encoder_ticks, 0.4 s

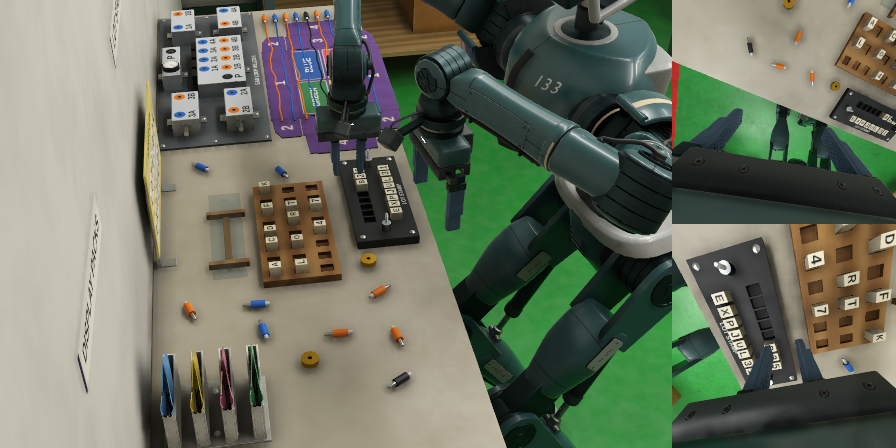R joints 119 39 -119 118 -74 72 -8, 386 -144 80, 0 0 -100, 98 -18 0, 32. L joints 129 49 -101 115 -59 97 -115, 360 188 239, 0 0 -100, 0 -100 0, 110. Torso joints 289. Base. Camera 830 1209 1083, -23 -75 -62, -95 31 -2
3404,2487,695,3395,1202,2862,1957,32,3520,2605,904,3353,1380,3153,744,110,289,0,0,2048

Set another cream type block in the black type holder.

3338,2409,711,3227,1210,2868,1878,32,3520,2604,904,3353,1380,3153,744,110,289,0,0,2048
